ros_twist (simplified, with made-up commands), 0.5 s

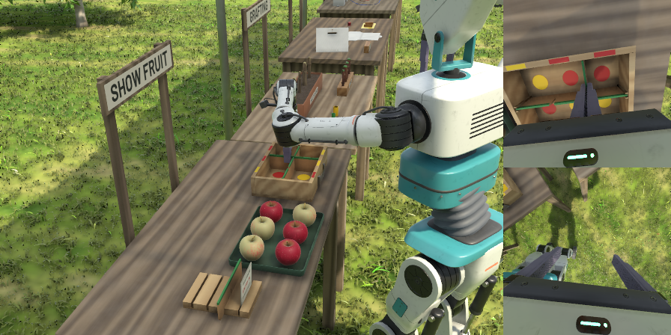R 376 -341 326, 0 0 -100, 0 -100 0, 128. L 573 175 56, 0 0 -100, 63 -78 0, 3. Base. Camera -846 1275 926, 74 -50 -45, -57 -82 -4

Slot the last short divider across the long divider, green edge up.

right_twist: {linear: {x: 0.000, y: 0.000, z: 0.000}, angular: {x: 0.00, y: 0.00, z: 0.00}}
right_gripper: {position: 0.128}
left_twist: {linear: {x: 0.000, y: 0.000, z: 0.001}, angular: {x: 0.00, y: 0.00, z: 0.00}}
left_gripper: {position: 0.028}
cmd_vel: {linear: {x: 0.000, y: 0.000}, angular: {z: 0.000}}
